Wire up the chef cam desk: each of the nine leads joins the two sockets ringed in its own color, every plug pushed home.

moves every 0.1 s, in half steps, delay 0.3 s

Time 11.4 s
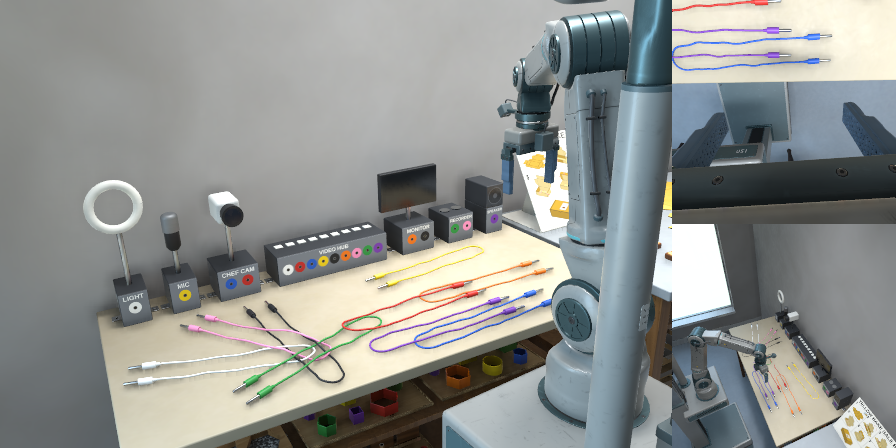C521 R598599550500600500587500549110e590520464

hold
B500500503
B500500509
B500500519
B500500530
R498500500 B500500540
B500500548
B500500555
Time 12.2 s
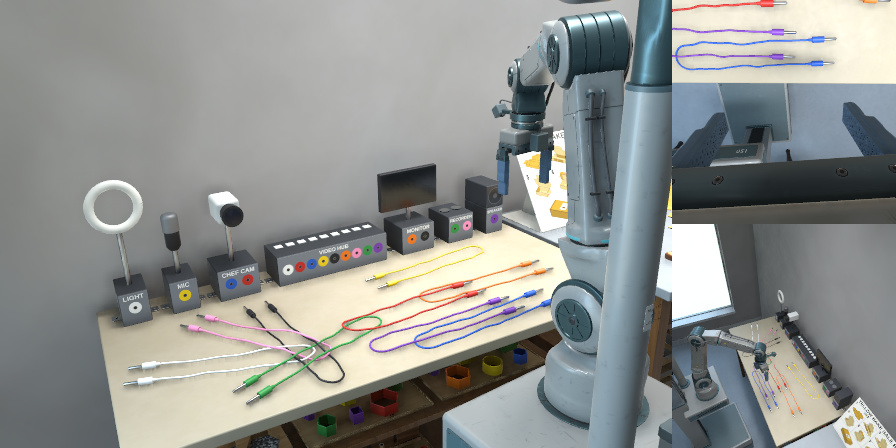C521 R591599549500600500584500554110e589520464

B500500561
R498500498 B500500568
B500500573
B500500578
B500500581
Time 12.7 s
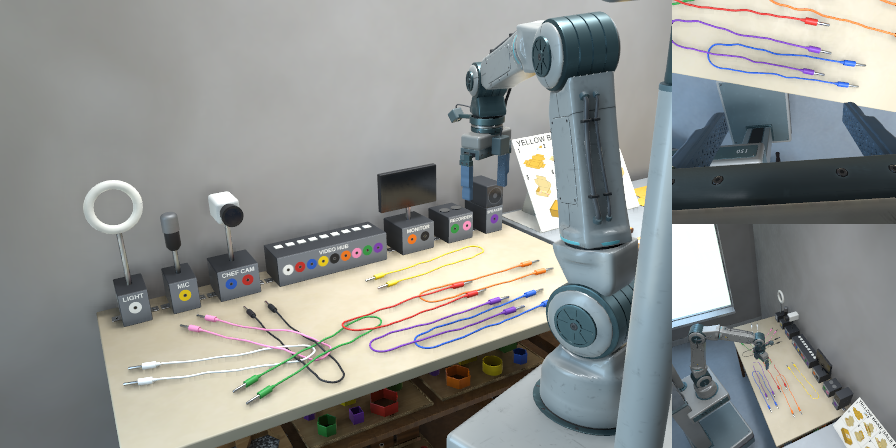C521 R565599544500600500570500571110e582520460

B500500584
B500500585
B500500585
B500500583
B500500580
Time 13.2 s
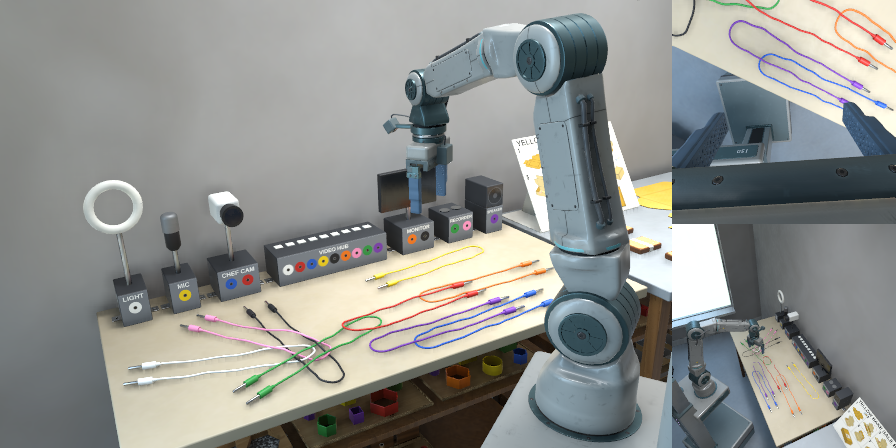C521 R534599528501600500546500589110e575520453

B500500577
B500500573
B500500567
B500500559
B500500552
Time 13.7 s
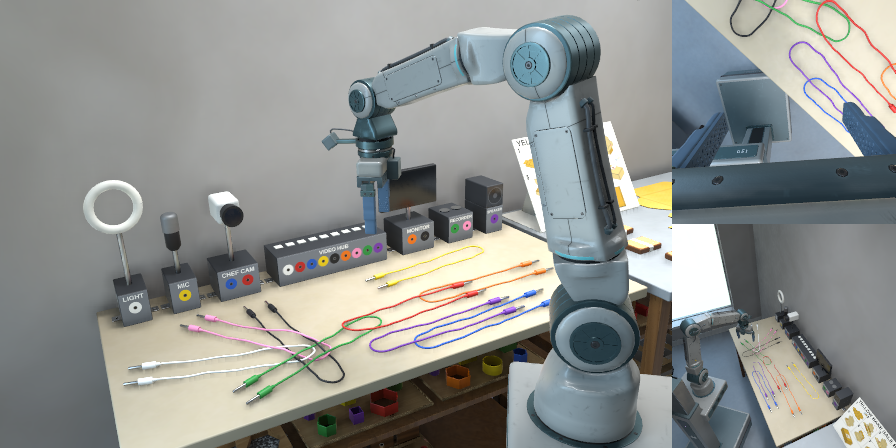C521 R511599507501600500522500598110e570520445

R500500502 B500500544
B500500536
B500500526
B500500516
R502500502 B500500507
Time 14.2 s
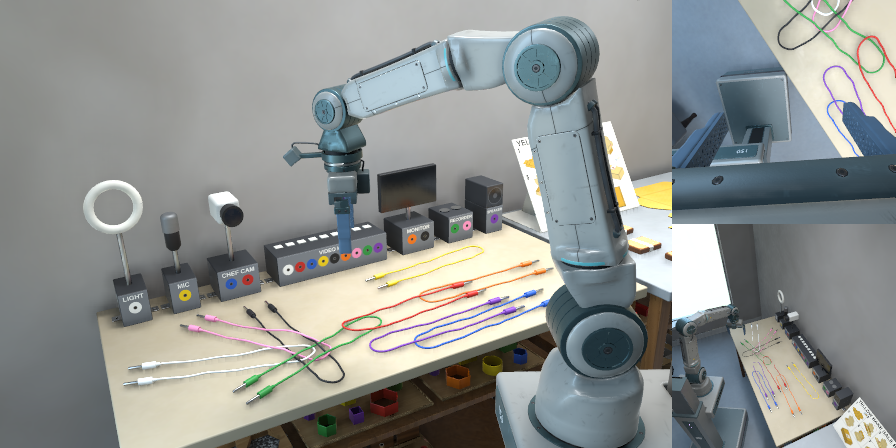C521 R499599489501600500503500600110e568520439

B501500497
B503500488
B505500478
R498500502 B507500468
B509500460
